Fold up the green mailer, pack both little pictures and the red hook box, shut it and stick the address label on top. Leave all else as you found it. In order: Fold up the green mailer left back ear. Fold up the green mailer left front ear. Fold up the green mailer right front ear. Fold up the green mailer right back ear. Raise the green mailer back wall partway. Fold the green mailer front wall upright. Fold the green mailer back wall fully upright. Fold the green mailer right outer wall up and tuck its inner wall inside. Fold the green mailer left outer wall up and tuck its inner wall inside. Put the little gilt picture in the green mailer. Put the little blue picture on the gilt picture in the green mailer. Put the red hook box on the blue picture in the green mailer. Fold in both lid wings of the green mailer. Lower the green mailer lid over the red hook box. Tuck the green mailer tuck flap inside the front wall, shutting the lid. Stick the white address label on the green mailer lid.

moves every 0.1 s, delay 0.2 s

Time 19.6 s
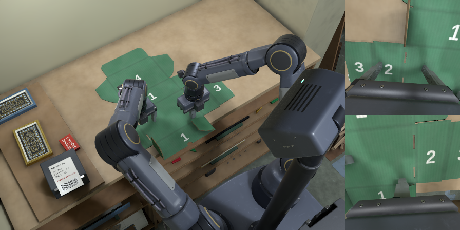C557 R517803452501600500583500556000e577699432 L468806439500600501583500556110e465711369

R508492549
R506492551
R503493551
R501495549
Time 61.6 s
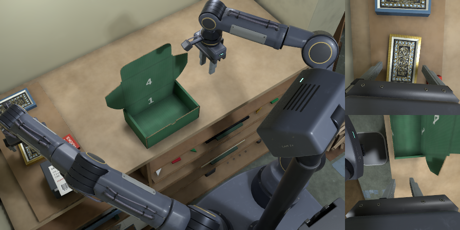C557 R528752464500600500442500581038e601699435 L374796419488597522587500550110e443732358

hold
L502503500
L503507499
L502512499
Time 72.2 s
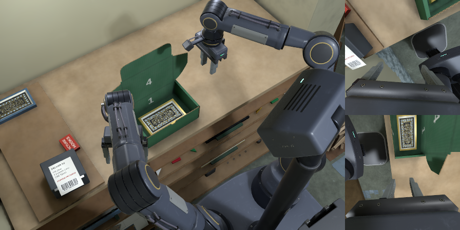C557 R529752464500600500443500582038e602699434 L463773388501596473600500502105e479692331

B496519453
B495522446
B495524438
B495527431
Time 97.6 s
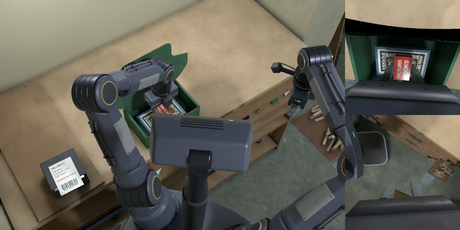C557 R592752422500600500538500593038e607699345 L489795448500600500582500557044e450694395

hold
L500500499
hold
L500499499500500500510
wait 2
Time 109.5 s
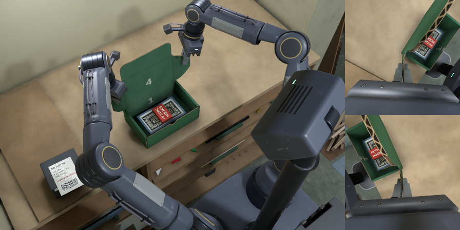C557 R508766482481598493476502597003e587708447 L452766440511598516590497456002e456710353

R501499493500519499504 L507499497500481501504
R501499493501518499500 L507499498500482501500
R501499493501519499500 L507499498499481501500
R500499493500519499500 L507499499499482500500
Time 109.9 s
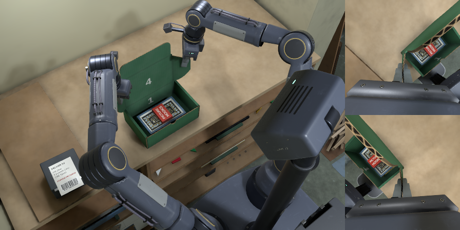C557 R509766480481598498503503600002e589705444 L454766440506598518598498483002e459706351

R499499493500518499500 L507499499499482500500
R499499493500518499500 L507499500499482501500
R499499493500519499500 L507499500500481501500
R498499493500519499500 L507499500500481501500
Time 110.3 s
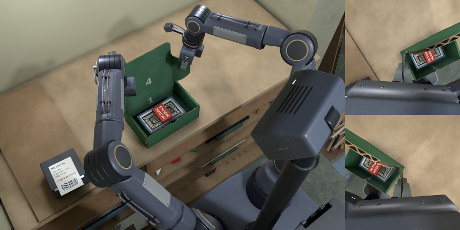C557 R508765477482598503529502596003e589702440 L457766439500598518600498509002e462703351

R498499493500519499500 L507499501500481500500
R497499494500519499500 L507499502499481500500
R497499494501519499500 L507499502499481501500
R496500494501518499500 L506499502500482501500e504500508
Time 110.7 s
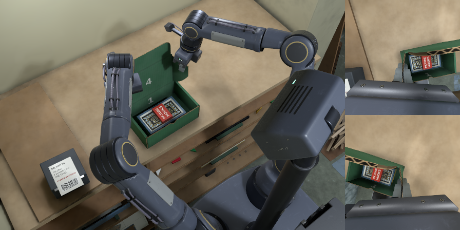C557 R507765474484598508554502584003e587700437 L460766440495598517593499536002e466701352

R496500494501518500500 L506499502500483501500
R495499495500519500500 L504499502500489500500
R496500495501517500500 L502499500501496501500
R500502493506511504500 L503502495506499504500
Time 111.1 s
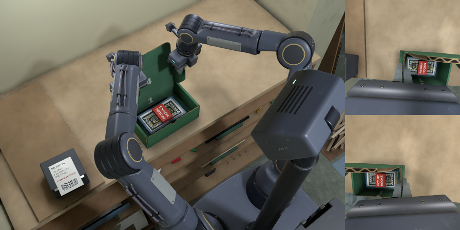C557 R505765472488598513575500567003e584698434 L462766441489598514581500559002e468700355

R506505490511504508500 L506505490511500508500
R509507488514500510500 L508507488514500510500
R508508489514500510500 L507507489514500510500
R507509490514501510500 L507508490514499510500
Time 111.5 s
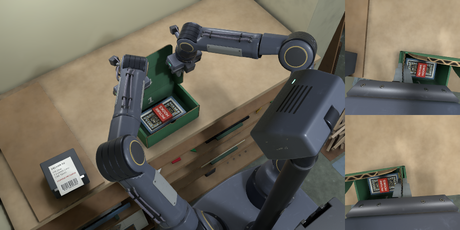C557 R505767470485596523584500554003e587695430 L464767440483596522579500562002e470697350

R507509491514501509500 L506509490514499510500
R507510492514500509500 L506510490514499510500
R508511492514500510500 L506510490514500510500
R507511492514501509500 L505511491513500510500
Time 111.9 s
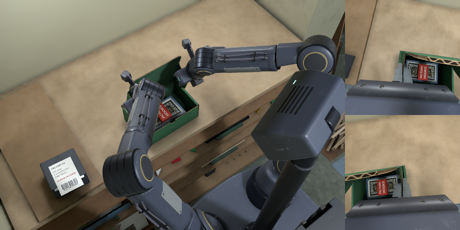C557 R508770466471586542584502554003e595691421 L466770436470586541579498562002e476692339

R507512493514501509500 L505512492514499510500
R506513494514501509500 L504513493514499509500
R505512495513501509500 L504512493513499509500
R503507496507501506500 L503507496508499505500
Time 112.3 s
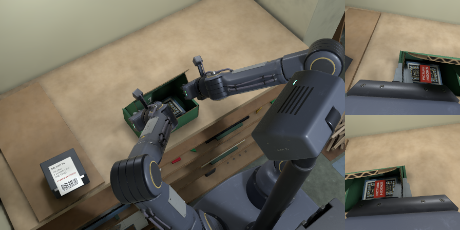C557 R510775462460570558583502555003e597689416 L468775433458570557579498561002e480690335

R501502499
R500499500500501501500
hold
hold
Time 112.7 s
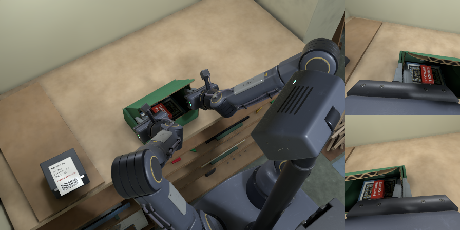C557 R511778461454559566583503555003e594689417 L470778431452559565579497561002e480690338

L500500499500500500522
hold
hold
hold
L501499500
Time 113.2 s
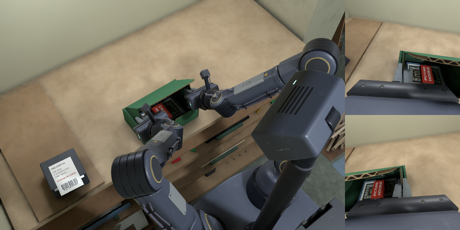C557 R511778461454559566583503555003e594689417 L470778431452559565579497561006e480690338

hold
L502497497
L509487485
L515478474500500501500
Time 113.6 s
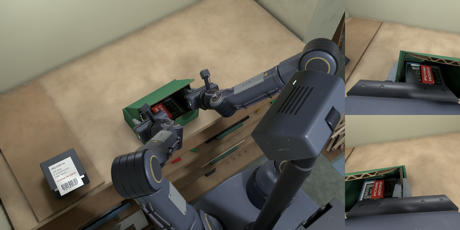C557 R511778461454559566583503555003e594689417 L470779431452559565579497561024e480690338

R501500499 L509480477495502506500
L498490488489505510500
L490494495486506512500
L487494494485507511500
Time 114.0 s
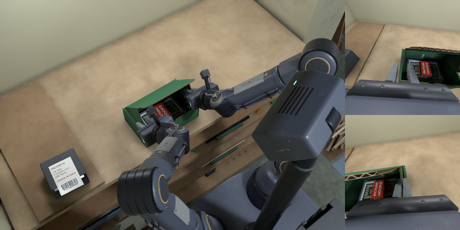C557 R511778461454559566584503555003e594689417 L473772423451559564581504559024e484688328

L486493493485508511500
L485492493485509510494
L484491495484509509500
L483491498483509507500
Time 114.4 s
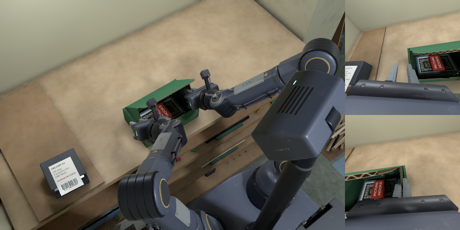C557 R511778461454559566584503555003e594689417 L467769420447565555584531544024e484688324

L482491504483509506500
L481491509483510505494
L482493514483511504500
L483493517483511503496
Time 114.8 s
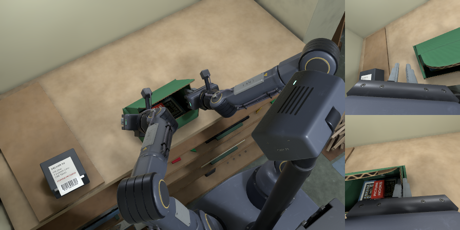C557 R511778461454559566584504555003e594689417 L460766421448571546585546526013e484688324

L484493520483511502500
L484493521484511500497
L482493523484512498500
L482494524484512497500
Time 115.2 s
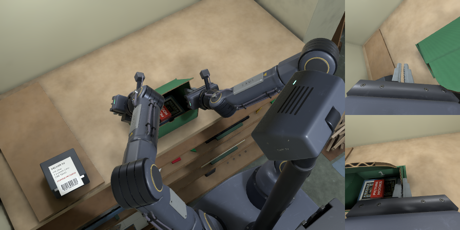C557 R512778461455559567584503554003e594689417 L453763429452580536586551500000e480690332

L484495526485512496500
L488497528486512495500
L498501528487513494500
L507505528488514493500
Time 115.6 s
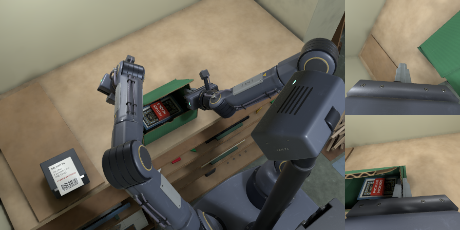C557 R511778461454558567584503555003e593689417 L445761439462589524586544474000e474694346

L514509525489514492500
L519511523490515491500e493524537
L521512522491515492500e495525535
L521512521491515492500
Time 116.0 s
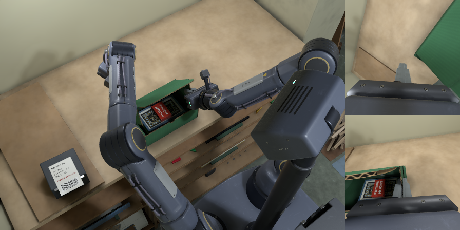C557 R511778461454559567584503555003e594689417 L449764451477596514582527450000e470703363

L521512521492516491500
L521513521493517491500
L522515520494516492500
L523520519495514494500
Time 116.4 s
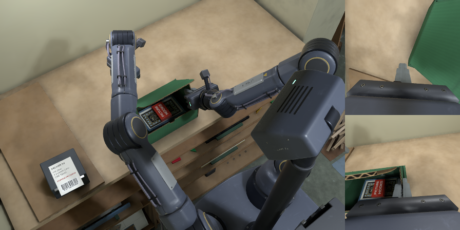C557 R511778461454559567584503555003e594689417 L457769460492600505571509430000e469714377

L527529517498509496500
R501500499499500500522 L529540514
L526548508
R502498497 L519549502
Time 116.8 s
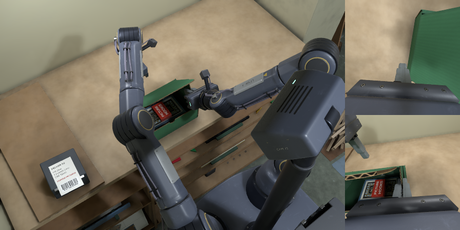C557 R511778461454559567584503555003e594689417 L467780468500600500558500419000e472724389

R511487487500500501500 L512535496500500500500
R520475476500500500494 L509523492
R524470472497500498500 L504510494
R521468471495499496500
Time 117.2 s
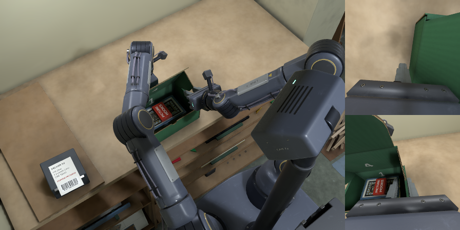C557 R515775457454559567584503555025e597688415 L474796469501600499558499419000e472727391

R511465474493498494500
R499461477493498493494
R488460480493498494500
R481460481493498494496
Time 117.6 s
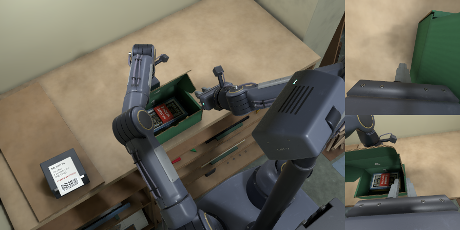C557 R521762447457566561583502556013e616689405 L475798468501600499558499419000e472727391

R475464482493499494500
R469470482493499494497
R464484482493499494500
R462496482493498494500
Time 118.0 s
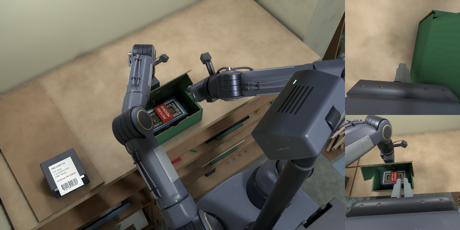C557 R511745439463577552582501557000e610688407 L475798468501600499558499419000e472727391

R475501489
R491500495
hold
hold
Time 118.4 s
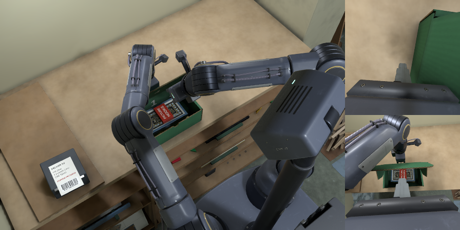C557 R500744434467582546581500559000e598687410 L475798468500600499558499419000e472727391

hold
R491492513500501500500
R483486524500502500500
R485492521
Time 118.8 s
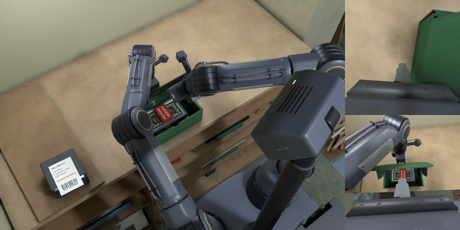C557 R500744434466582546581500559000e598687410 L475798468500600500558499419000e471727390

R494503508
R504510495 L503499496
R510517486 L505499494
R514523481 L507499493500501500500
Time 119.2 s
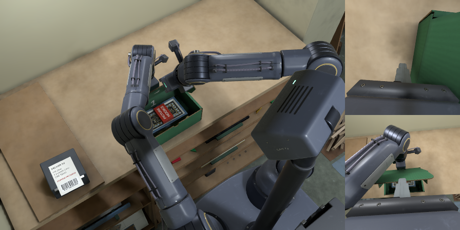C557 R496741440467582547582500557000e594687412 L475798468500600500558500419000e471727390

R513525482 L508499493
R512525484 L508500493501501501500
R511524486 L507500493
R508519490 L505500495
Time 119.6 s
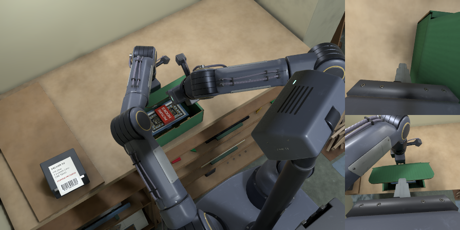C557 R501749433467582547582500557000e597687411 L477798466501600499558499418000e471726389

R505515493
R504514494
R504516494
R504520495 L501501499
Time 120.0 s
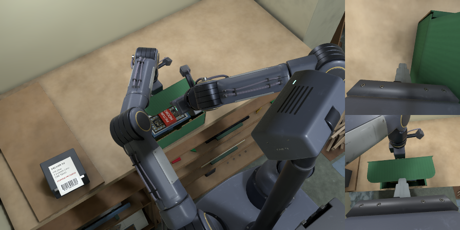C557 R503756430467582547582500557000e598687410 L478798464500600499557499418000e471724388

R503525496 L501503499
R500527500 L501505499
R497527504 L501507499
R494522508 L500505499
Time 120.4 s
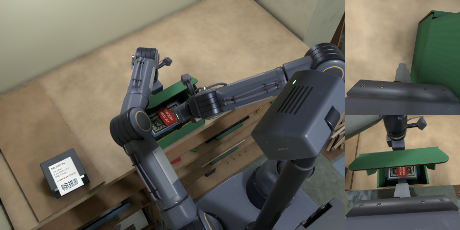C557 R504764429467582547582500557000e596687410 L478798464501600499557499418000e471724388

R493517510 L500505499
R495514507 L500505499
R498514503 L501506500502500501500
R500514500e491503506 L501506500
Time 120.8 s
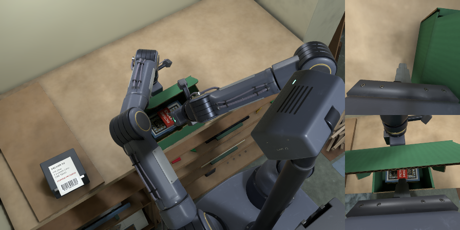C557 R501774433467582547582500557000e590688412 L478800464501600499557499418000e471724388

R500514499 L500505500502500502500
R501514498 L499502502505500504500
R502513497 L499501503508500505500e496493493
R503510497 L499499502508500505500
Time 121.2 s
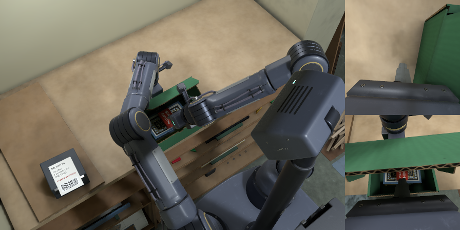C557 R501780433467582547582500557000e586689414 L478802465499600501557501418000e470725388

R502507497 L498499502506500504500
R502505497 L499499502505500503500
R502504497 L499500501504500503500
R501502498 L500500500
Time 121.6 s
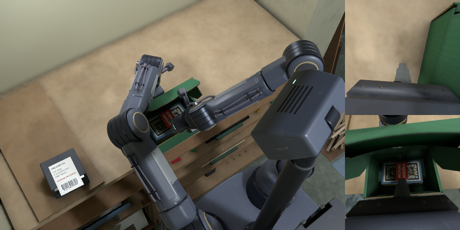C557 R502784432467582547582500557000e583689415 L477802466493599510557512419000e469722386

hold
hold
hold
R510497485503500502540
R519495470505500504500
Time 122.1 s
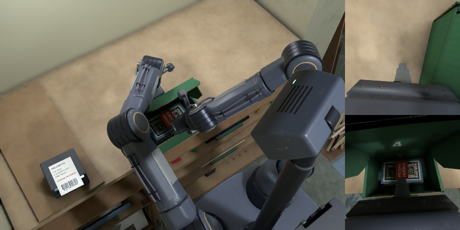C557 R502785432467582547582500557000e582689414 L477802466491599512557515419000e470721385

R522500465507499505500
R518510472507500505500
R508522487507500504500
R500528500506500504500
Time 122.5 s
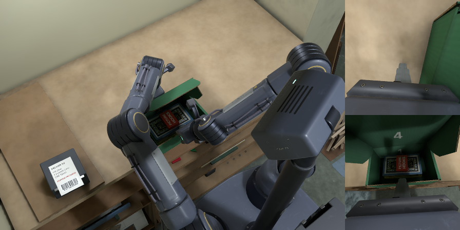C557 R508784422463577552582500558000e585687410 L477802466491599512557515419000e470721385

R495523507
R494512508501500501500 L500499500
R494504510501500501500 L499495501498500499500
R492500511501500501500 L498491503496500497500
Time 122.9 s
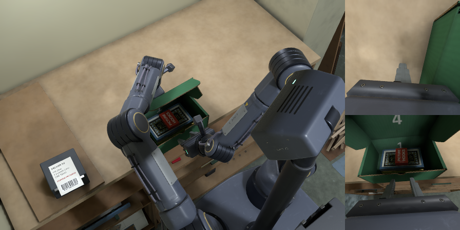C557 R509794421459571558582500558040e572689408 L477802466491599512557515419000e470721385

R491499513502500501500 L498490504495500496500
R491499514502500502500 L497491504494500496500
R491499514502500502500 L498490504494500496500
R491499512502500501500 L498491503495500496500
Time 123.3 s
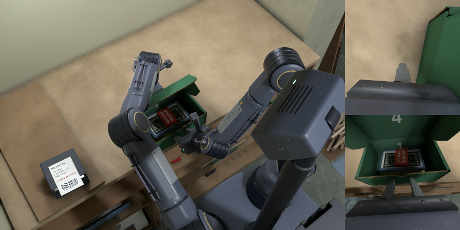C557 R506795425458569559582500558040e570690409 L476800467495600508557509418000e470723387

R494499508 L499494502497500497500
hold
hold
hold
